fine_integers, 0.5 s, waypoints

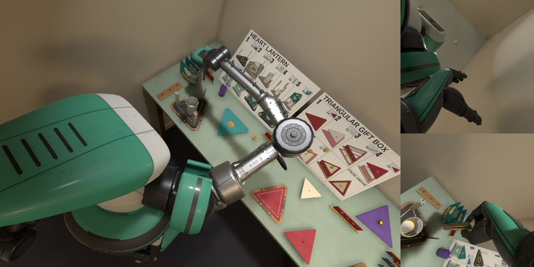R 570 -125 251, 27 -19 -94, 60 80 2, 2, tips 15 35 124, 16 58 125, 6 45 63, -10 42 56, -22 41 51. L 223 304 240, 53 65 54, 3 62 -78, 96, tips 15 12 123, 21 -106 124, 4 -106 125, -13 -107 122, -28 -104 102. Base. Camera -22 -181 945, 40 0 -92, 23 -97 10
56982,-12465,25093,8900,26686,-1294,182,1507,3485,12382,1613,5789,12486,616,4546,6252,-1044,4186,5607,-2180,4146,5083,22272,30443,24013,-8638,5080,-2784,9600,1508,1204,12307,2109,-10571,12422,398,-10625,12529,-1252,-10688,12155,-2812,-10444,10218,0,0,0

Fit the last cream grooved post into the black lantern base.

55649,-15515,24886,8903,26745,-1389,0,1606,4557,12009,1774,4747,12124,611,4545,6239,-1067,4211,5587,-2138,4144,5072,22253,30453,24012,-8650,5081,-2781,9600,1505,1196,12309,2110,-10567,12423,397,-10620,12530,-1255,-10689,12155,-2813,-10441,10220,0,-2,-3
